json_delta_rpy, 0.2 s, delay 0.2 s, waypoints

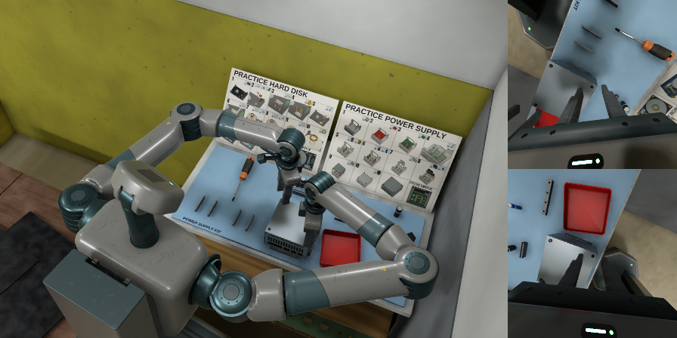R 458 -277 140, 0 0 -100, -94 -35 0, 45. L 559 -132 139, 0 0 -100, 71 71 0, 46. Base. Camera -365 -507 1496, 55 29 -78, 51 -86 4

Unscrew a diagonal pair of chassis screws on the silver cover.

{"right": {"position": {"x": -0.7, "y": -1.5, "z": -13.9}, "rotation": {"roll": -0.2, "pitch": -0.1, "yaw": -1.3}, "grip": 0.10}, "left": {"position": {"x": -0.5, "y": -1.3, "z": -12.9}, "rotation": {"roll": -0.1, "pitch": 0.0, "yaw": 0.4}, "grip": 0.10}}
